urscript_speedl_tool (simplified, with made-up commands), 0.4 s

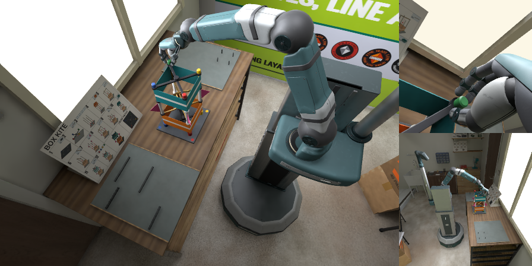R -153 733 753, -5 100 1, -77 -4 63, 19, tips 16 31 123, 25 65 125, 6 64 125. Base. Camera 1076, -3 88 48, 100 3 0

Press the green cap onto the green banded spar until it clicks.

speedl(in_tool([0.005, 0.000, -0.038, 0.00, 0.00, 0.00]), a=5)
rq_move(103)
set_thumb([-0.001, -0.044, 0.002])
set_index([-0.001, 0.045, 0.001])
set_middle([0.001, 0.045, 0.002])
set_base([0.000, 0.000, 0.000])
